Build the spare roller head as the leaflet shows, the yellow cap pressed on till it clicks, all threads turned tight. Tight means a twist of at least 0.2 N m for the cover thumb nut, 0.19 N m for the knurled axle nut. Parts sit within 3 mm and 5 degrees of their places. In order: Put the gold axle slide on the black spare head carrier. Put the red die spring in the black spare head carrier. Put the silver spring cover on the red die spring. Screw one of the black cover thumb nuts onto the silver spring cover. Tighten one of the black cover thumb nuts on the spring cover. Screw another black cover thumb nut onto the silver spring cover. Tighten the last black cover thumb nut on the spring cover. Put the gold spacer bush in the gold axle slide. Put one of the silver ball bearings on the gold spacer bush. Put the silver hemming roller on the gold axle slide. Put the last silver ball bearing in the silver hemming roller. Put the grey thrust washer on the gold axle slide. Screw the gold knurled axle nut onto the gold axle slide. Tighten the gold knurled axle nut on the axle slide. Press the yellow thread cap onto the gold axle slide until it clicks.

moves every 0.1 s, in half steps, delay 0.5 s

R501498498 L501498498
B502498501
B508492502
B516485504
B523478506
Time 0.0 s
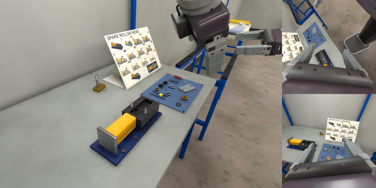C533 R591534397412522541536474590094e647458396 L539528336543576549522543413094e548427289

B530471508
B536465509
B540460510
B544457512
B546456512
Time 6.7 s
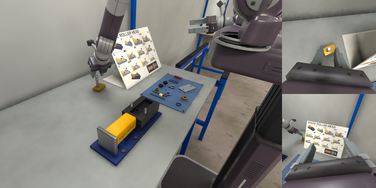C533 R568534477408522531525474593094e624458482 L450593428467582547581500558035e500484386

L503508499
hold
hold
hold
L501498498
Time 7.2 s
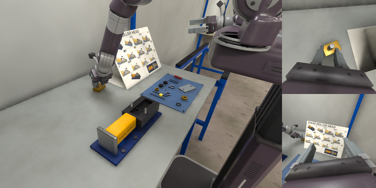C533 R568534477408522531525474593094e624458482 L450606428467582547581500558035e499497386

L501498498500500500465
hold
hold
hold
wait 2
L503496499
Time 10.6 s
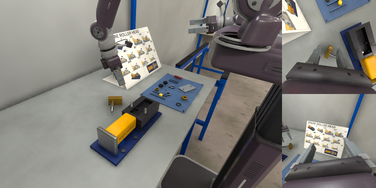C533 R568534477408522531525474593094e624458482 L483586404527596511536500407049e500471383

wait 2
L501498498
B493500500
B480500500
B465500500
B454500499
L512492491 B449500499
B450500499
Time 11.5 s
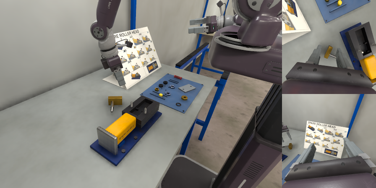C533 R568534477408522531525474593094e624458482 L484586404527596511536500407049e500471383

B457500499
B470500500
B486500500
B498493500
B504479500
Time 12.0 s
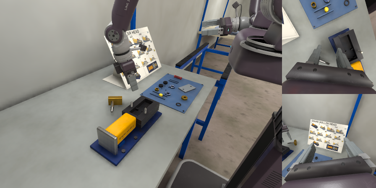C533 R588534464408521531526474593094e646458468 L504585391527596511535501406049e521471369

B505465501
B505458501
B505459500
B504469500
B501486500
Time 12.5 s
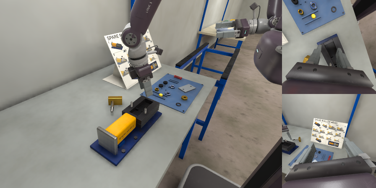C533 R597534458408522532526474593094e652458465 L512586386527596511535501406049e528472366

hold
hold
hold
hold
hold
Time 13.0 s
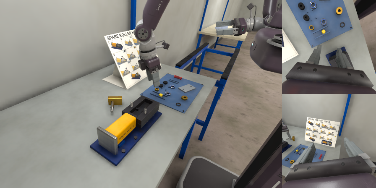C533 R607535480407522531526475593094e662458482 L522585406527596510535500406049e537471383

hold
hold
hold
hold
L499496497499502502532
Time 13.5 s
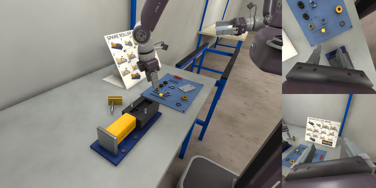C533 R605534477408522531526474593094e662458483 L521586404528595511535501407049e537471383

L496494499499506504500
L485494499496516511500
L470496495494528523500
L458502491492540540500
L455506490492546550500
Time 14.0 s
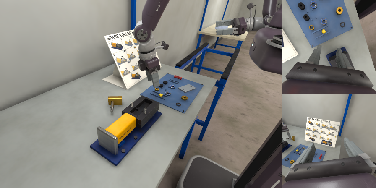C533 R606534478408522531525474593094e662458483 L521586404528596511535501406049e537471384

L465504491496538545500
L478502496500528534500
L482502498501524528500
L482502498501522526500
L478504496505526527500
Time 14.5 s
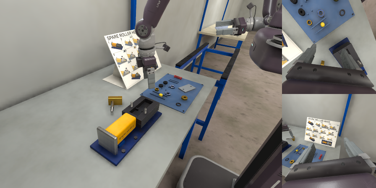C533 R606534478408522531526474593094e662458483 L513586403506600501510501401081e541468387

L470506494506540530500
L467508490508550531500
L457510489506560519500
L447514489502572507500
L440520491501578503500
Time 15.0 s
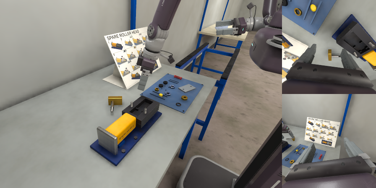C533 R606534478408522531525474593094e662458483 L507587403479598504485501401081e544468387

L438522490501578503500
L436524488499578502500
L437524486499576502500
L452522485499558502500
L466520488499536502500
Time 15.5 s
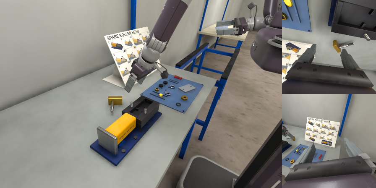C533 R607534478408522531526474593094e662458483 L496591401469591525438500422081e545477375

L481514495499518502500
L494508498
L500502500501500503500
L502502501
hold
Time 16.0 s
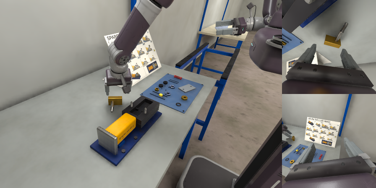C533 R606534478408522531525474593094e662458483 L480598399493591540402501480081e528491367

hold
hold
hold
hold
L502498501
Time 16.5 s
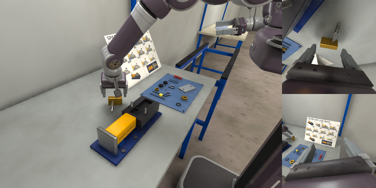C533 R606534478408522531525474593094e662458483 L477600398495591541401500488081e527497366

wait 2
L504522501500502500500
L505544504500504500500
L503544503
L502534501
L501522498
L503510499
L503504499
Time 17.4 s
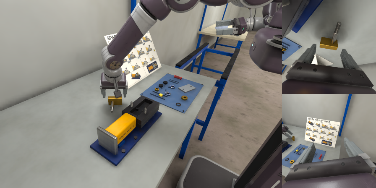C533 R606534478408522531526474593094e662458483 L477603399496591541401500489081e527500367

hold
hold
hold
L502498501500500500469
hold
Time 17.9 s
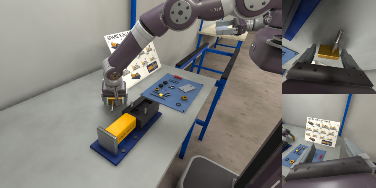C533 R606534478408522531525474593094e662458483 L478611399496591541400500490081e528509367

L503496499
hold
hold
hold
hold
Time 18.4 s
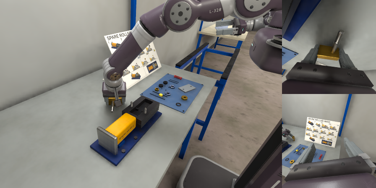C533 R606534478408522531525474593094e662458483 L478612399496591541400500490065e528510367

hold
L503492499
L503486499
L499470502501490498500
L497456503502474490500
L497450503503462486500
L497464503504456484500
L496476505504452482500
L495482507506450483500
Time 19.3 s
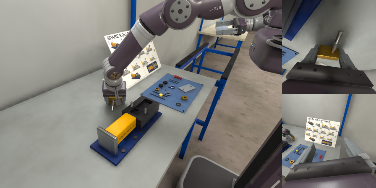C533 R605534478408522531525474593094e662458483 L478609399495591540401501487065e528506367

L494482506509448482500
L495484507509446480500
L494484506509444480500
L494486506509442480500
L495486507512440479500
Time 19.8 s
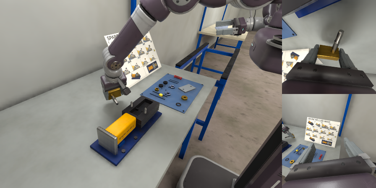C533 R606534478408522531526474593094e662458483 L476602401493591540414515450065e527499368

L495488507514440479500
L494490506516440478500
L494492506519438477500
L494492506519436477500
L494494506521438478500
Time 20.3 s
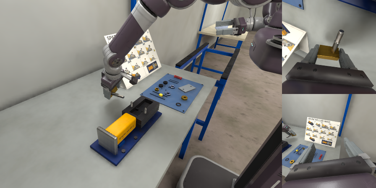C533 R606534478408522531526474593094e662458483 L474599403488590542458534416065e527496368

L494496506523438478500
L494496506523438477500
L495496507525440477500
L494500506527440478500
L494500504526446480500
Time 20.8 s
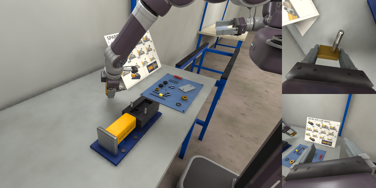C533 R606534478408522531525474593094e662458483 L471598405480586546521550416065e527495369

L497500503521458484500
L499500504517468487500
L503500503516474491500
L504498501513482494500
L504496499505492498500
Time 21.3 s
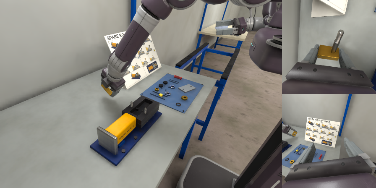C533 R606534478408522531525474593094e662458483 L469599407470580551573554458065e527497369

L503494499
hold
hold
L503496499502498501500
L502496501507490498500
